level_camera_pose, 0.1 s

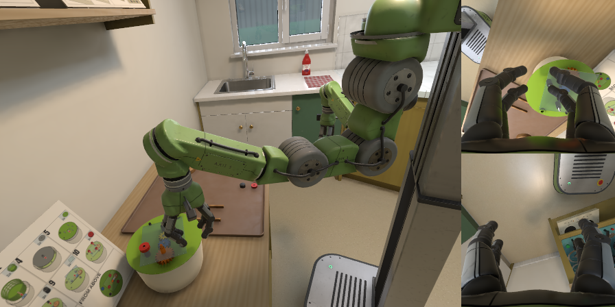R 422 612 1130, 0 100 0, -46 0 -89, 126, tips 18 -74 147, 18 74 147, -18 74 147, -18 -74 147. L -151 457 433, -1 100 -1, -92 -1 -39, 36, tips 18 26 147, 18 -26 147, -18 -26 147, -18 26 147. Base. Camera 647, -6 49 87, 99 12 0
R606653533500600500454500411126t500500500i500500500m500500500r500500500 L462614358499600499408499461036t500500500i500500500m500500500r500500500 B500500500

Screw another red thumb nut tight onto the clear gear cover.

L464617375500600500410500457036
